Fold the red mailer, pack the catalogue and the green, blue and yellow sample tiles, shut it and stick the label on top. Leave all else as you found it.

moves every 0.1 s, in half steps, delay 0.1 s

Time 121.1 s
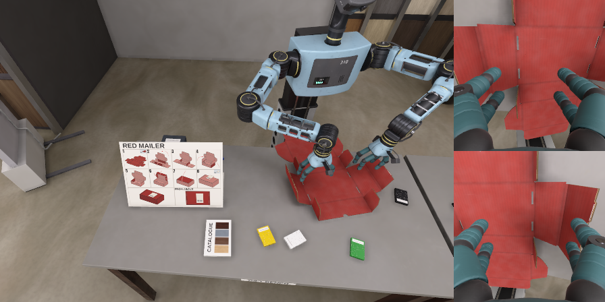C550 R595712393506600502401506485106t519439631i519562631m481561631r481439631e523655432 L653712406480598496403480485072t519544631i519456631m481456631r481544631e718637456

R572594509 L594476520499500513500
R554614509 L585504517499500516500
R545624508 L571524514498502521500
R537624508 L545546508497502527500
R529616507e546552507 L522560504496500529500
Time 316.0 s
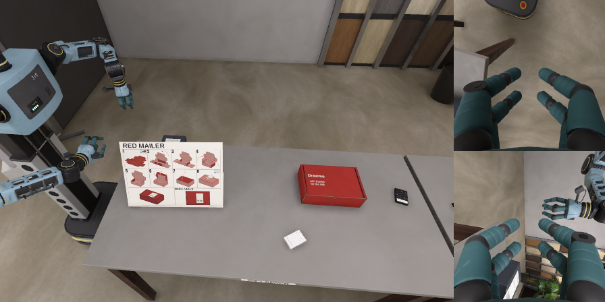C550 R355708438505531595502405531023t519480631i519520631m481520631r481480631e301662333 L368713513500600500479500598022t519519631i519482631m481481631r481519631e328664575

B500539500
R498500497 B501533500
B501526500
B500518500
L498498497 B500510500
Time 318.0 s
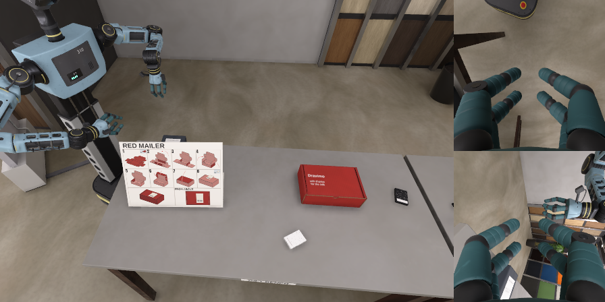C550 R367708473544531584514405528023t519480631i519520631m481520631r481480631e278662399 L410713536500600500522500598022t519519631i519482631m481481631r481519631e395664611

B521570419
B521570418
B521570419
B521569420
B520568421
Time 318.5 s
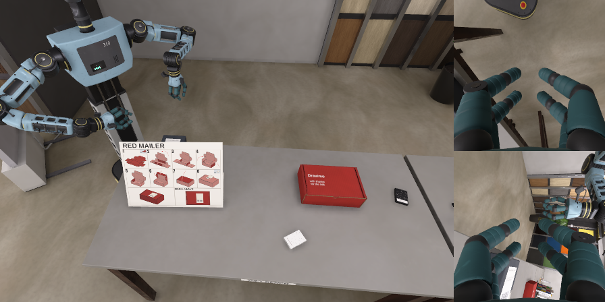C550 R378708481566531568522405522023t519480631i519520631m481520631r481480631e271662437 L437713529500600500549500587022t519519631i519482631m481481631r481519631e445664605

B519565423
B518563427
B517559431
B515556436
B514551441
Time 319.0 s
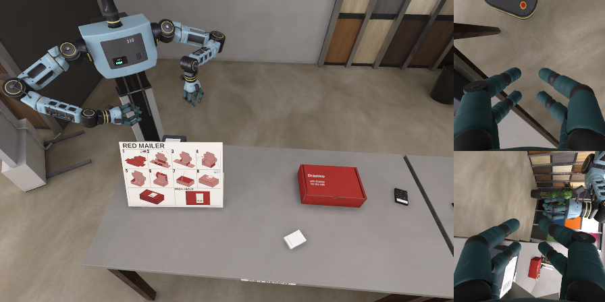C550 R389708486582531548527405516023t519480631i519520631m481520631r481480631e274662472 L459713516500600500570500571022t519519631i519482631m481481631r481519631e487664587

B512546447
B511540453
B509534460
B507528467
B505522475
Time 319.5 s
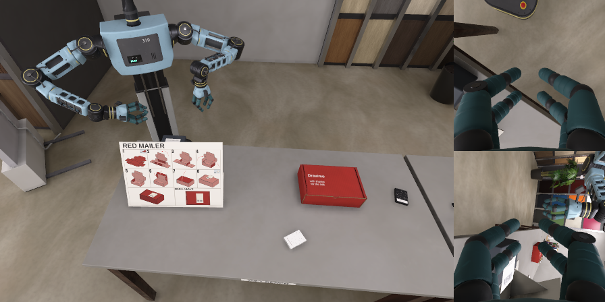C550 R397708487589531533529405511023t519480631i519520631m481520631r481480631e281662494 L471713505500600500582500558022t519519631i519482631m481481631r481519631e512664569

B503515483
B502508491
hold
hold
hold
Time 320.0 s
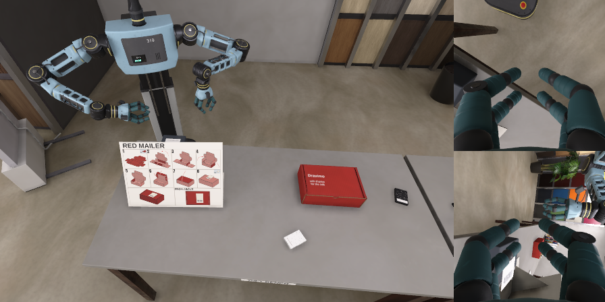C550 R399708487590531529530405510023t519480631i519520631m481520631r481480631e284662501 L473713502500600500584500554022t519519631i519482631m481481631r481519631e519664562

hold
hold
hold
R513510452500506500500
R524522401500512500500
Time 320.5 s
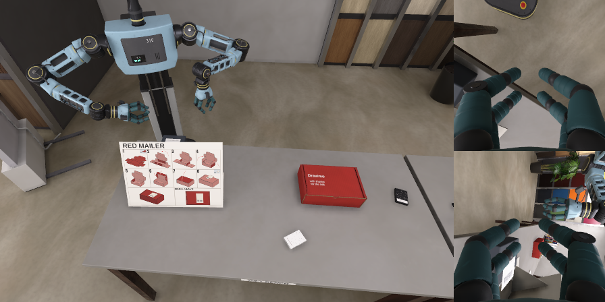C550 R399708486590531529530405510023t519480631i519520631m481520631r481480631e284662501 L473713502500600500584500554022t519519631i519482631m481481631r481519631e519664562

R534530360500516500500
R539532349500518500500
R540532346500520500500e576560455
R541530348498520501500
R539532349498522501500
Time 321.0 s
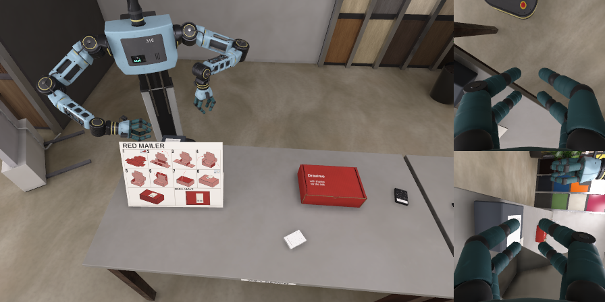C550 R406714457593531520530405506023t519480631i519520631m481520631r481480631e296671492 L473713501500600500584500554022t519519631i519482631m481481631r481519631e519664562

R537530356498520501500
R527522399500516500500
R514510447
R504504485
hold
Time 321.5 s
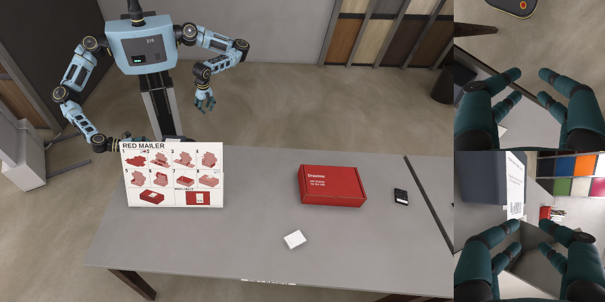C550 R413719434595531510531405503023t519480631i519520631m481520631r481480631e312679485 L473713501500600500584500554022t519519631i519482631m481481631r481519631e519664562

hold
hold
R506532501498502501500
R513562501498504501500
R522572504
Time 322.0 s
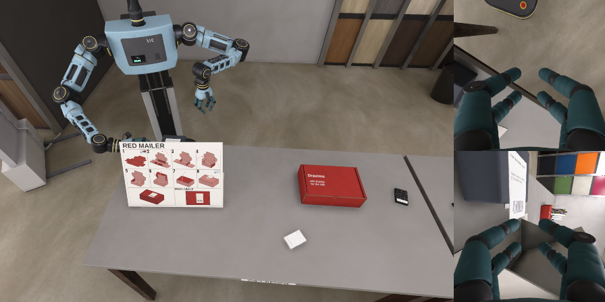C550 R413721434595531509531405503023t519480631i519520631m481520631r481480631e313679485 L473713502500600500584500554022t519519631i519482631m481481631r481519631e519664562

R529556504
R534532503
R534518503
R532506505
R531500506
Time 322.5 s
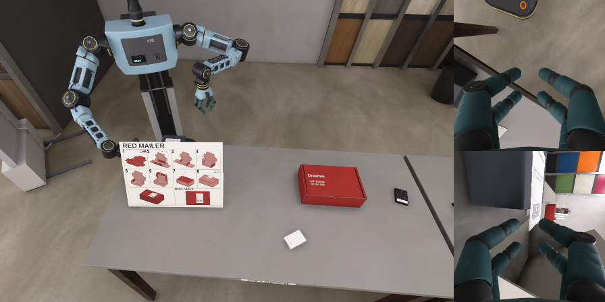C550 R419731435595531508531405503023t519480631i519520631m481520631r481480631e321685485 L473713502500600500584500554022t519519631i519482631m481481631r481519631e519664562

R522498504
hold
hold
hold
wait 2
Rt500505500i500495500m500495500r500506500
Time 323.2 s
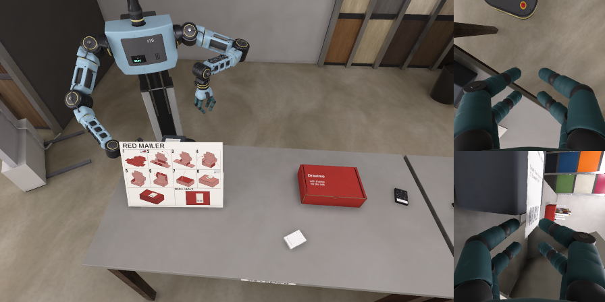C550 R423731435595531508531405503023t519480631i519520631m481520631r481480631e324686485 L473713502500600500584500554022t519519631i519482631m481481631r481519631e519664562

hold
Rt500506500i500495500r500506500
Rt500506500i500495500m500495500r500506500
Rt500506500i500495500m500495500r500506500
Rt500506500i500495500r500506500
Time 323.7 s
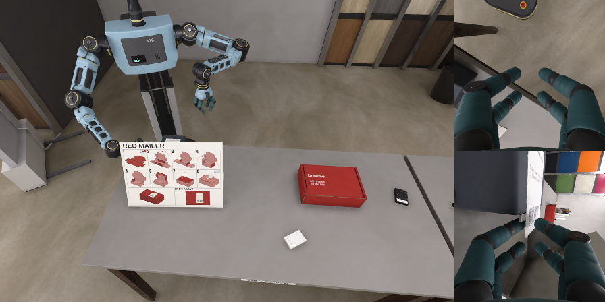C550 R423731435595531508531405503009t519488631i519513631m481514631r481488631e324686485 L473713502500600500584500554022t519519631i519482631m481481631r481519631e519664562

Rt500506500i500495500m500495500r500506500
Rt500505500i500495500m500495500r500506500
Ri500495500m500495500
Ri500499500m500495500
Rt500506497i500491496m500493497r500509496
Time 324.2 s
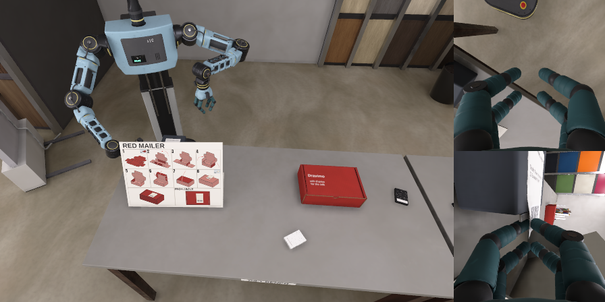C550 R423731435595531508531405503000t519494632i519509632m481508631r481494632e324686485 L473713502500600500584500554022t519519631i519482631m481481631r481519631e519664562

Rt500517490i500475485m500477486r500525484
Rt500526483i500463472m500465473r500537471
Rt500528480i500460467m500462469r500539466
R497498502t500527481m500463469
R497484502t500526482
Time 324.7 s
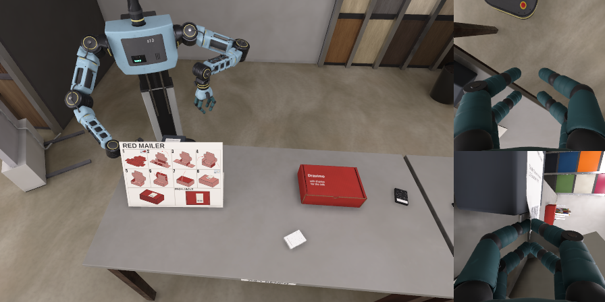C550 R423731435595531508531405503000t519497630i519507631m481506630r481497631e324686485 L473713502500600500584500554022t519519631i519482631m481481631r481519631e519664562

R497468502
R496448501
R496430501
R495410503 L496498498
R496400512e459454487 L496496491498502501500
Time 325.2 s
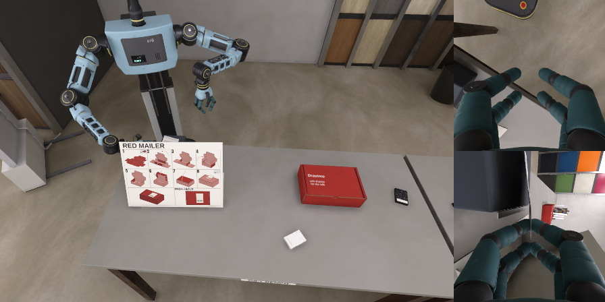C550 R423722435595532507532405503000t519497630i519507631m481506630r481497631e320683484 L473713502500600500584500554022t519519631i519482631m481481631r481519631e519664562

R493406532499496498500e452456494 L491492470497508509500
R486422558496492498500e446462503 L487488443494518519500
R478448588493486497500e439474518 L478482408489528530500
R471470610492482498500 L472476381486538536500
R467484625490480500500 L467472365484542540500
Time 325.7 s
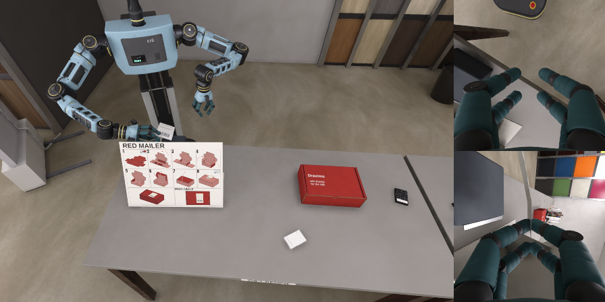C550 R421706445594532510531405507000t519497630i519507631m481506630r481497631e309675484 L471711491488599497589512545022t519519631i519482631m481481631r481519631e518666558

R465488633490480500500 L465470357482544544500
R467488635490480500500 L465470354482542544500
R468488629490480500500e447478536 L466472363482540544500
R477492594e465482524 L475480403487528531500
R487496552 L486488449491516516500
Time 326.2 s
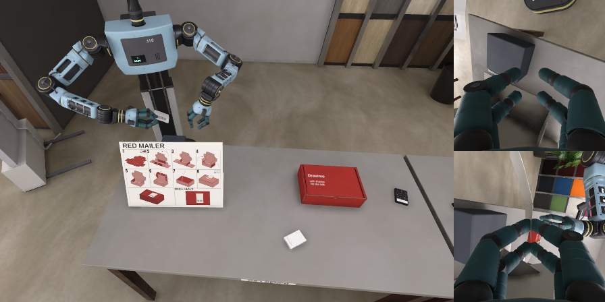C550 R414703472592533520530406518000t519497630i519507631m481506630r481497631e296671492 L463705461457590496589543514022t519519631i519482631m481481631r481519631e508672538

R496500519499494498500
hold
L499500503
hold
hold
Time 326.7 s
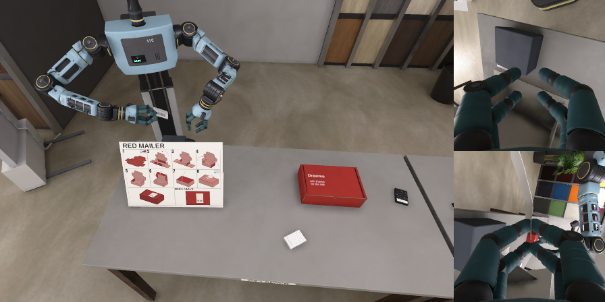C550 R413703476592533523529406519000t519497630i519507631m481506630r481497631e293669493 L462704457453588496588547509022t519519631i519482631m481481631r481519631e505672532

hold
L500500500
hold
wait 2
L499498503
B501502500
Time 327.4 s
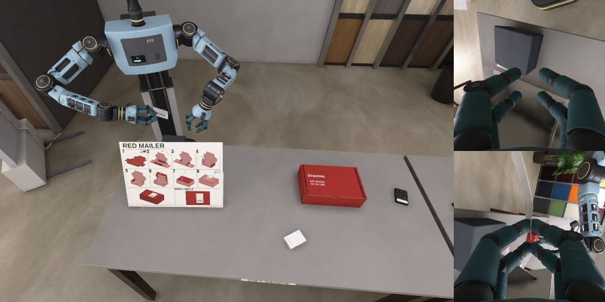C550 R413703475592533523528406519000t519497630i519507631m481506630r481497631e293670493 L462704457453588496588547509022t519519631i519482631m481481631r481519631e505672532

B503507499
B505512498
Rt500525483i500461467 B507518497
B510523497
B512528496
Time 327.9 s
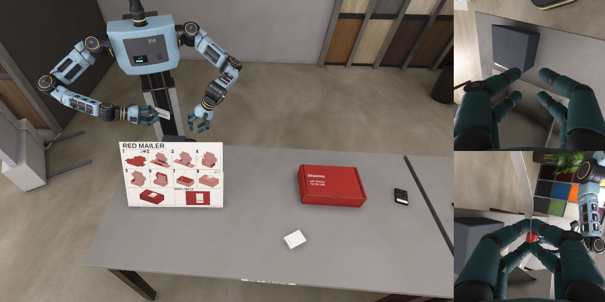C550 R416703475592532522528406519000t519497630i519507631m481506630r481497631e298670493 L466704456453588496588547508022t519519631i519482631m481481631r481519631e509672531

B514532496
B516537495
B518541495
B519545494
B521549493
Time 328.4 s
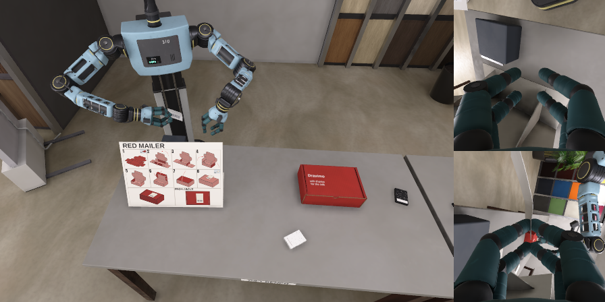C550 R434703472592532521529406519000t519497630i519507631m481506630r481497631e315670492 L483704452453588496588547507022t519519631i519482631m481481631r481519631e528672527

B523553492
B525557492
B526560492
B527562492
B528564491
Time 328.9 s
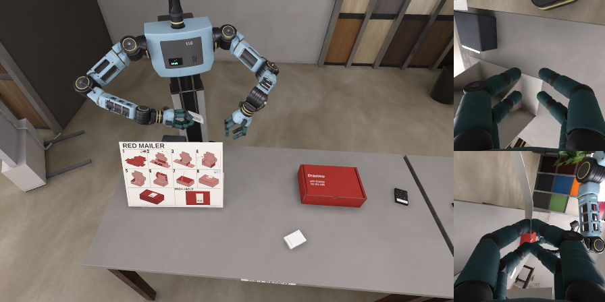C550 R461703466593532518529406518000t519497630i519507631m481506630r481497631e344670490 L510704445453588498588547505022t519519631i519482631m481481631r481519631e557672519

B529567491
B530569490
B530570490
B530571490
B531571490
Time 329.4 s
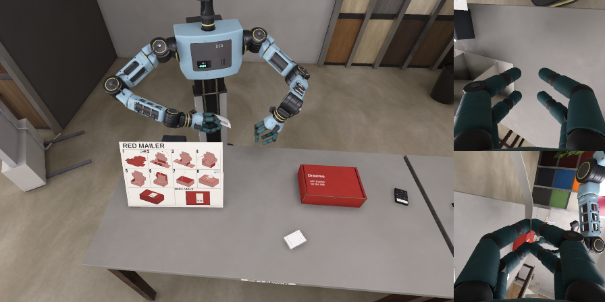C550 R496703459593532515530406517000t519497630i519507631m481506630r481497631e378670486 L543704436453588499588547502022t519519631i519482631m481481631r481519631e592672508

B531571490
B531571490
B531571490
B531571490
B530569491
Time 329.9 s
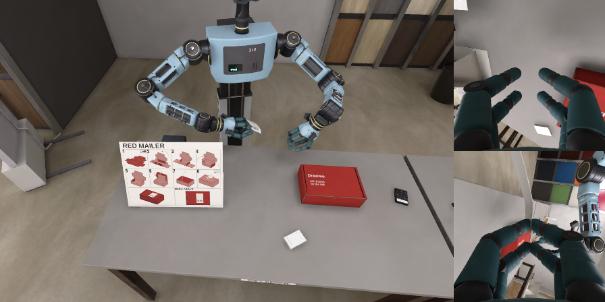C550 R531703449594532512531406516000t519497630i519507631m481506630r481497631e415670481 L578704424453588501588547498022t519519631i519482631m481481631r481519631e630672495

B529567491
B528565491
B527563491
Rt500524484i500460466 B526560492
B525557492
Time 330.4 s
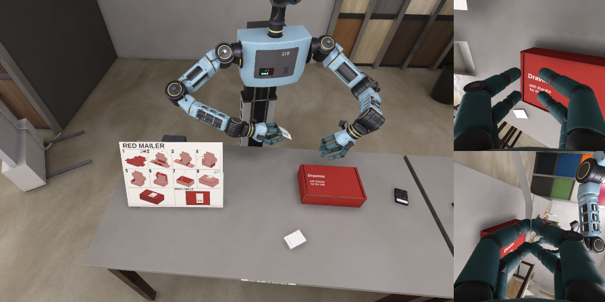C550 R565703439594533509531406515000t519497630i519507631m481506630r481497631e450670475 L611704413453588503588547495022t519519631i519482631m481481631r481519631e665672481

B523554493
B521550493
B520546494
B518542494
B516538495
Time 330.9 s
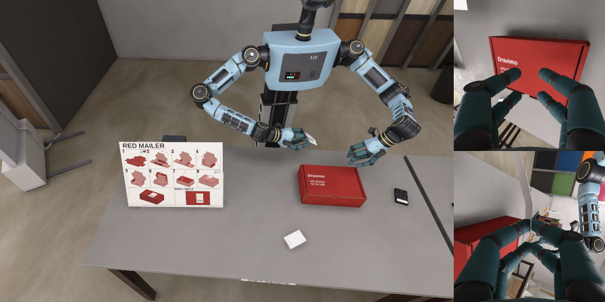C550 R591703430594533506532406514000t519497630i519506631m481506630r481497631e477670469 L636704403453588504588547493022t519519631i519482631m481481631r481519631e692672470

B514533495
B513529496
B510524496
B508519497
B506513498
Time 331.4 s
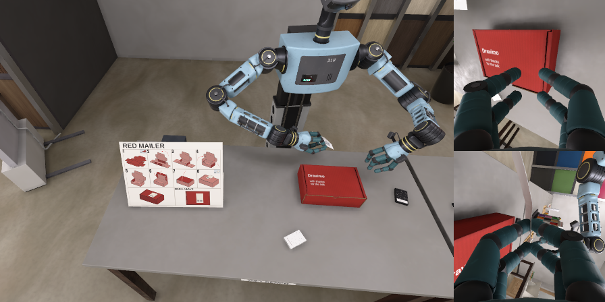C550 R607703424594533505532406513000t519497630i519506631m481506630r481497631e493670465 L652704396453588505588547492022t519519631i519482631m481481631r481519631e708672463

B504508499
hold
hold
hold
hold
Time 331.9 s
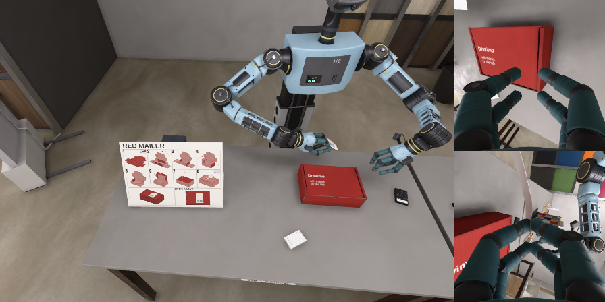C550 R610703423594533504532406513000t519497630i519506631m481506630r481497631e497670464 L655704395453588505588547491022t519519631i519482631m481481631r481519631e712672461

hold
R504500495 L499500503
R508502465 L490502507
R513506430 L479504512
R518508403 L473506514
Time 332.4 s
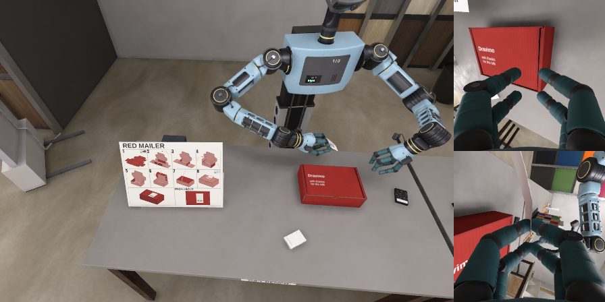C550 R610703422594532504532406513000t519497630i519506631m481506630r481497631e497670463 L654704395453588505588547491022t519519631i519482631m481481631r481519631e712672461

R520510392e565522439 L471508515500498500500
R521508389 L470508516
R520512392498500501500 L468508520
R513526399489500502500 L457512525
R505540409482500502500 L450514527
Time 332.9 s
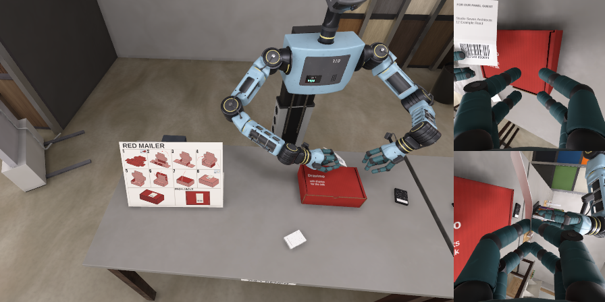C550 R614706400595532505531406513000t519497630i519506631m481506630r481497631e510675452 L648706398453588504588547492022t519519631i519482631m481481631r481519631e711674461

R501536438482502502500 L459510521
R498522470
hold
L498500504500498500500
hold
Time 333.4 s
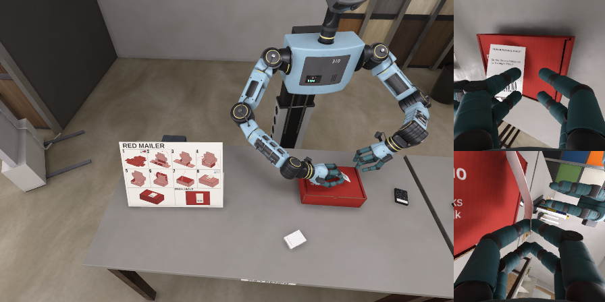C550 R615711387594533502532408521000t519497630i519506631m481506630r481497631e519678447 L641708401453588504588547492022t519519631i519482631m481481631r481519631e709676461

hold
hold
R502504499500496486500 L492502506
R504510499502494472500 L480506509
R506518498500494468500 L469510514
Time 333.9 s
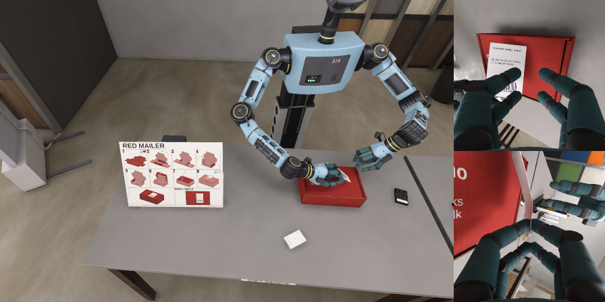C550 R615711387595532502531407522000t519497630i519506631m481506630r481497631e520679447 L641708401453588504588547493022t519519631i519482631m481481631r481519631e709676461

R504522499497496475500 L461514514
R500524500489498488500 L454520515
R498522501484500501500 L449524514
R498518501478504510500 L447530512
R497516502475506517500 L447534512
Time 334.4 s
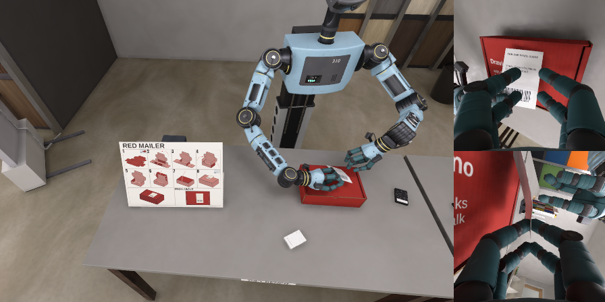C550 R616716386598518505516405526000t519497630i519506631m481506630r481497631e526686449 L633712404453588504588547493022t519519631i519482631m481481631r481519631e706678460

R497514502474508523500 L451540510
R497514502477508523500 L452542508
R498510501484506519500 L463540506
L476540504
L485538503
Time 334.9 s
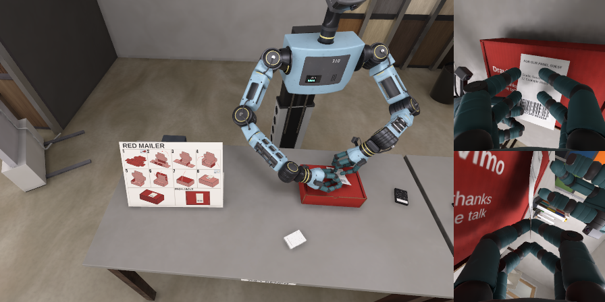C550 R615719386595531496530414540000t519497630i519506631m481506630r481497631e522684450 L622720405453588504588547493022t519519631i519482631m481481631r481519631e700682459

Ri500460465 L491536504
L495526503
Lr500503502
R500498500500500500500 Lr500505503
L493514505t500504502r500506504
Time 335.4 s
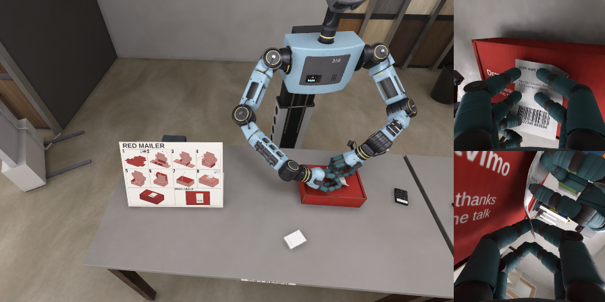C550 R615720386594534495532415541000t518497630i519506631m481506630r481497631e521684450 L621725405454588503588547493018t519516630i519482631m481481631r481514628e698684459

Lt500505502r500508504
Lt500506503r500509505
R503494501t500513493i500476485m500479487r500522486 Lt500506502r500511505
Rt501500500i500501500m500501500r500501500 Lt500507502r500512505
Rt500498500i500502500m500502500r500498500 Lt500507502r500513505
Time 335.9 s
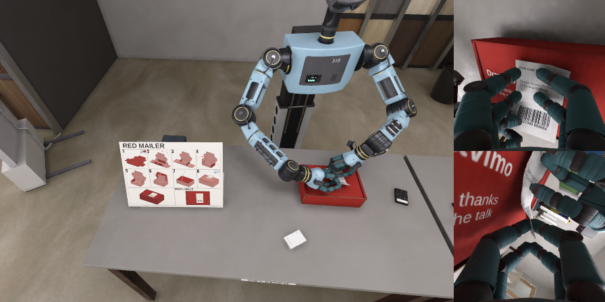C550 R615720386594534495533415542000t518496630i519507631m481506630r481496631e521684450 L621725405454589503588546493018t519516630i519482631m481481631r481514629e698684459

Rt500496500i500504500m500503500r500496500 Lt500508502r500513505
Rt499492500i500508500m500507500r500489500 Lr500514505
Rt499492499i500509499m500506500 Lt500508502
Rt499493499i500505500m500505500 Lr500514504
hold
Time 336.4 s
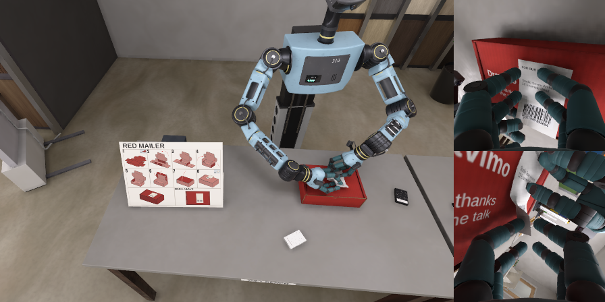C550 R615720386594534495533415541014t519485631i519515631m481513631r481488631e521684450 L620725405453588503588547493020t519517631i519482631m481481631r481516631e698684459

Lt500508502r500514503
Rt500501499i500499500m500501500 Lr500515503
Rt500502499 Lt500509502
Rt500503499 Lt500509503r500515503
Rt500504500 Lr500516502
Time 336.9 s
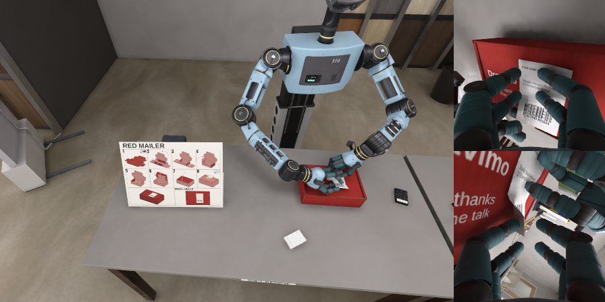C550 R615720386594533495532415541020t519480631i519516631m481516631r481484632e521684450 L620725405453588503588547492020t519518631i519482631m481481631r481517632e698684459

hold
Rt499504500
Lt500509502r500515502
Rt499504499
hold
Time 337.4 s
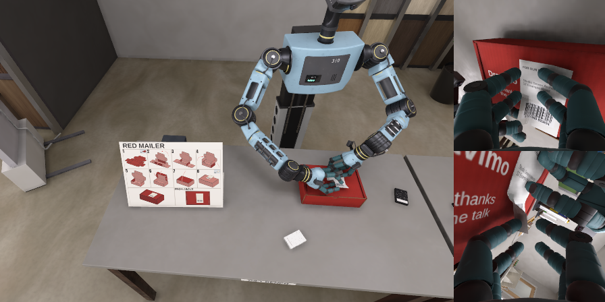C550 R615720386594533495532415541017t519483631i519516631m481516631r481484632e521684450 L620725405453588504588547492021t518518631i519482631m481481631r481519631e698684459

R497498499 Lt500509502
R480496499 Lr500514502
R462494497499502503500
R446490496 L501512504
R432482493 L501508504t500510502
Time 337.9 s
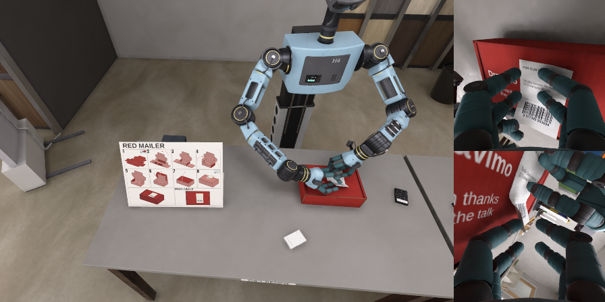C550 R613720386594534495533415541018t519482632i519516631m481516631r481484632e520684451 L620725405453588504588547492021t518518631i519482631m481481631r481519631e698684459

R415470493t500506498 L501496502500500493500
R397456491 L501486497499500484500r500513502
R389458494504500502500t501500500 L502484482498500472500t501509502r500511502
R385460495507498500500e455466516 L505488468497500461500t500501500i500501500m500501500r500503500
R382464494512498499500t500498500e462466512 L507496457496500452500t500489497i500507498m500508498r500486497
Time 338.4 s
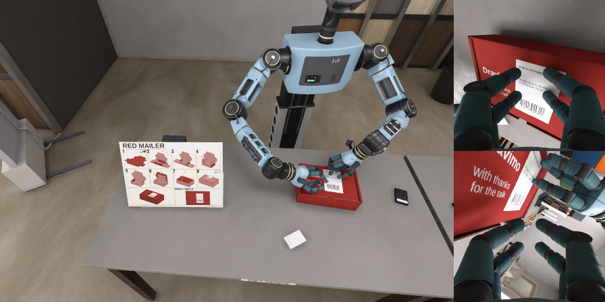C550 R595714384594535494534415541013t519486630i519516631m481516631r481484632e511680455 L620724404460592503591540492029t519527633i519482631m481481631r481529633e696682456

R379468494513498498500t500498500e470468509 L506502452495500447500t500482494i500515494m500516494r500475492
R386472493513500498500 L507508454495500450500t500481493i500521491m500521491r500471489
R402476495512500499500 L506512459495500457500t500502501i500493502m500493502r500500501
R437484497 L506520474495500472500i500487505
R471492500 L506526488497500485500
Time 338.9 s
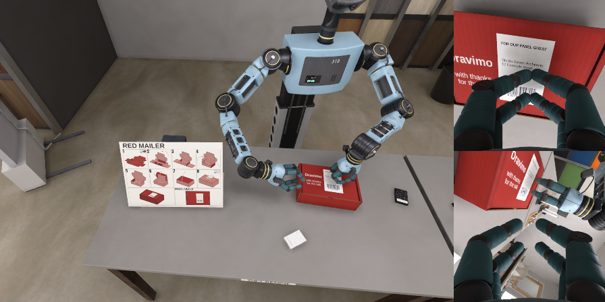C550 R571707382594535497534412534016t519484631i519516631m481516631r481484632e503673458 L622725394493600501599507492000t519510628i519495626m481494627r481508627e682674446

L505522497
hold
hold
R501500502 Lt500502501i500498501r500501500
hold
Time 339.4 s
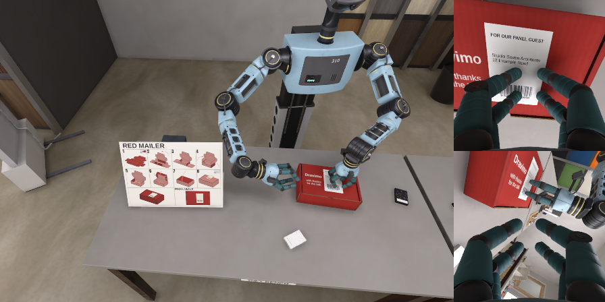C550 R567706382594535498533411532016t519484631i519516631m481516631r481484632e503673457 L622727392500600500600500491019t519518630i519483631m481481631r481518631e678673445

Li500497501
Rt500488500i500513500m500513500r500487499 L504494502t500516501i500484501m500488500r500512500
Rt500478500i500522500m500522500r500478499 L504468502t500527500i500473500m500479500r500519500
L518442502t500527500i500471499
Rr500487500 L540426502t500509499i500486499m500489499
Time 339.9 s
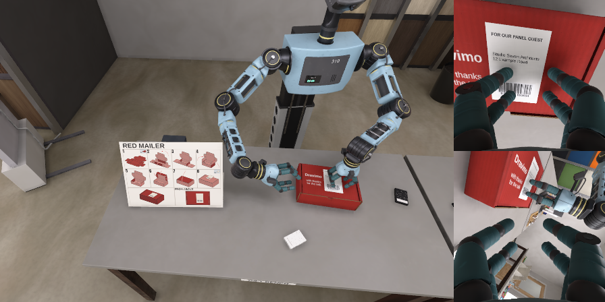C550 R567707382594535498533411532044t519469631i519529631m481529631r481470631e503673457 L622725392500600500600500491055t519537631i519466632m481469632r481531632e678673445

L569426498t500498500i500499500m500496500
L596430495i500505500
Rr500499500 L614436492t500497500e576468511
L622438491i500503500
L622438491
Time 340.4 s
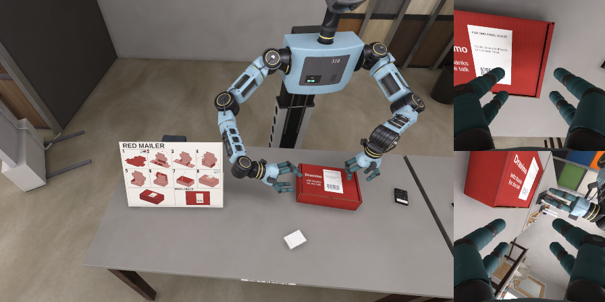C550 R567707382594535498533411532059t519462631i519537631m481537631r481462631e503673458 L639710391500600500600500491062t519539631i519461631m481461631r481537631e690668446

L624438493
L601448496
L564468497
hold
hold
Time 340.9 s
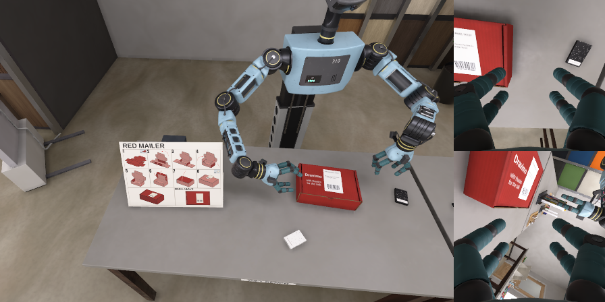C550 R567706382594535498534411532059t519462631i519538631m481537631r481462631e503673458 L660700389499600500600501491060t519538631i519462631m481461631r481537631e703662450

hold
hold
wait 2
R502498503 L503500505
R504498502
hold
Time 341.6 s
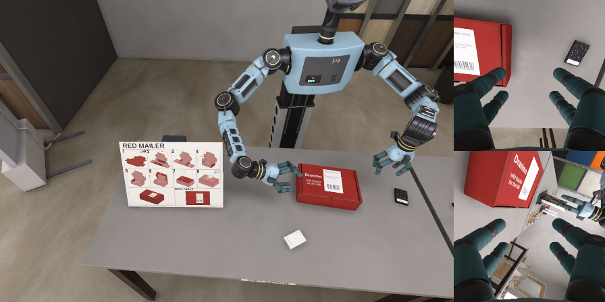C550 R567707382594535498534411532059t519462631i519538631m481537631r481462631e503673458 L660700389500600500600500492060t519538631i519462631m481461631r481537631e704662450

hold
R502498503
hold
hold
hold
